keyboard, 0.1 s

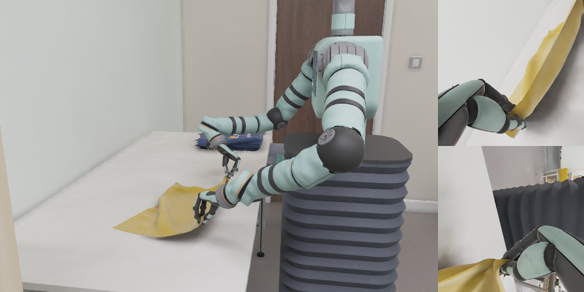R 37 478 1403, -14 83 -54, 99 8 -12, 0, tips 12 36 104, 18 39 104, 3 37 105. L -49 484 1047, -34 93 16, 70 36 -62, 0, tips 15 -31 106, 18 -42 106, 3 -38 105. Base. Camera 1359, 0 25 97, 100 0 0

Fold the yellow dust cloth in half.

R> d8 f8 s3 l1 L> d8 f8 s2 e1
